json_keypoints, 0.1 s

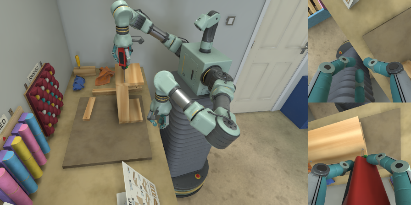R 474 -42 472, -2 -4 -100, 80 60 -4, 33, tips 0 -19 144, 28 7 145, -22 13 145. L 381 276 295, 0 0 -100, 98 -18 0, 18, tips 0 17 146, 15 -9 147, -15 -8 147. Base. Camera 627 822 900, -28 -73 -63, -95 32 6
{"right": {"points": [476.7, -37.8, 592.2, 452.8, -58.4, 473.4, 495.5, -26.2, 471.2], "thumb": [0.0, -19.4, 144.0], "index": [28.0, 6.9, 144.5], "middle": [-22.4, 13.0, 144.9]}, "left": {"points": [380.5, 276.4, 414.8, 399.6, 272.9, 294.9, 361.9, 279.7, 294.8], "thumb": [0.0, 17.3, 146.4], "index": [14.8, -8.5, 146.6], "middle": [-14.8, -8.5, 146.7]}, "base": [0.0, 0.0, 0.000]}

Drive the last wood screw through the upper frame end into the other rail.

{"right": {"points": [480.1, -37.6, 589.0, 458.8, -52.9, 470.3, 490.2, -30.1, 468.1], "thumb": [0.0, 11.4, 123.2], "index": [-17.0, -10.2, 111.9], "middle": [18.7, -11.4, 110.0]}, "left": {"points": [381.3, 276.5, 414.5, 400.1, 273.1, 294.6, 362.6, 279.9, 294.5], "thumb": [0.0, 17.3, 146.8], "index": [15.1, -8.5, 146.8], "middle": [-14.9, -8.4, 146.9]}, "base": [0.1, 0.1, 0.000]}
